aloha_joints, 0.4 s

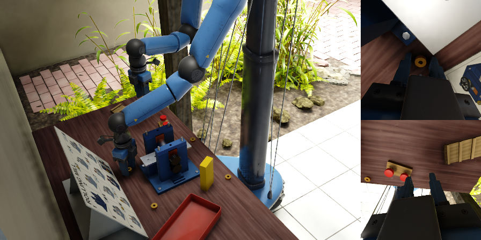R joints -30 6 100 0 -106 0, 418 -20 964, 0 0 -100, 50 -87 0, 35. L joints 3 25 45 0 -71 136, 555 238 816, 0 0 -100, 67 75 0, 39. Torso joints 828. Base. Camera 604 1270 1778, -21 -78 -60, -95 30 -7
[0.045, 0.444, 0.786, -0.004, -1.234, 2.369, 0.41, -0.525, 0.108, 1.746, -0.001, -1.856, 0.001, 0.37, 0.828, 0.000, 0.000, 0.000]

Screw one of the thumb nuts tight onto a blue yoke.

[0.045, 0.443, 0.786, -0.004, -1.234, 2.369, 0.35, -0.525, 0.107, 1.746, -0.001, -1.857, 0.001, 0.37, 0.828, 0.000, 0.000, -0.001]
